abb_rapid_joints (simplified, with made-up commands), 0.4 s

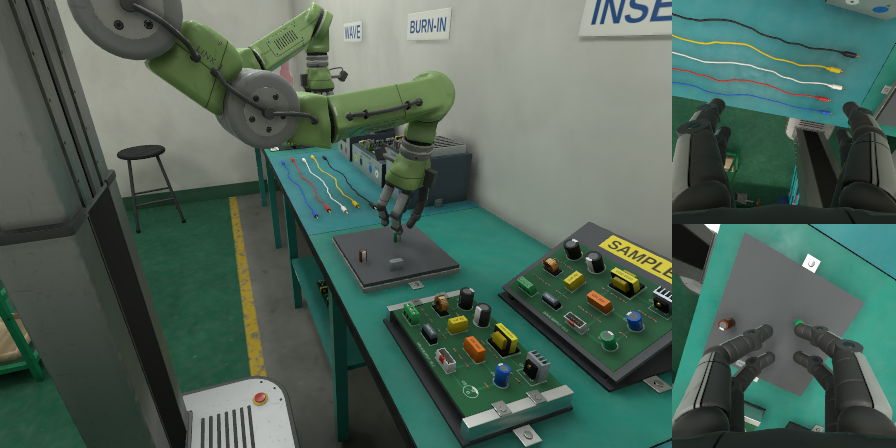R joints -13 1 35 58 150 120 124, 484 -62 885, -10 16 -98, 88 48 -1, 23, tips 19 -19 146, 18 19 147, -18 19 147, -18 -19 146. L joints 23 -20 63 70 117 151 -166, 429 349 1017, -1 0 -100, 18 -98 0, 126, tips 18 74 147, 18 -74 147, -18 -74 147, -18 74 147. Torso joints 847. Base. Camera 165 -694 1227, 25 86 -44, 96 -29 -3
T_ROB_R: MoveAbsJ [-12.5,1.2,34.7,57.5,149.6,119.6,124.1], v10, fine, tool0;
T_ROB_R: g_MoveTo 22.6;
T_ROB_R: Set_thumb [18.5,-19.2,146.3];
T_ROB_R: Set_index [18.4,19.4,146.9];
T_ROB_R: Set_middle [-18.4,18.6,146.5];
T_ROB_R: Set_ring [-18.4,-19.1,146.4];
T_ROB_L: MoveAbsJ [23.2,-19.6,63.2,70.3,116.9,151.2,-165.9], v10, fine, tool0;
T_ROB_L: g_MoveTo 126.1;
T_ROB_L: Set_thumb [18.4,74.0,146.6];
T_ROB_L: Set_index [18.4,-74.1,146.5];
T_ROB_L: Set_middle [-18.4,-74.1,146.5];
T_ROB_L: Set_ring [-18.4,74.1,146.5];
Set_torso [847.5];
Set_base [0.0,0.0,0.0];

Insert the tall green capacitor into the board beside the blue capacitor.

T_ROB_R: MoveAbsJ [-15.6,6.5,29.9,54.0,155.2,115.1,128.0], v150, fine, tool0;
T_ROB_R: g_MoveTo 23.3;
T_ROB_R: Set_thumb [18.5,-19.3,146.2];
T_ROB_R: Set_index [18.4,19.5,146.9];
T_ROB_R: Set_middle [-18.4,18.8,146.6];
T_ROB_R: Set_ring [-18.4,-19.2,146.3];
T_ROB_L: MoveAbsJ [23.3,-19.7,63.2,70.4,116.9,151.3,-166.0], v10, fine, tool0;
Set_base [0.0,0.1,0.0];
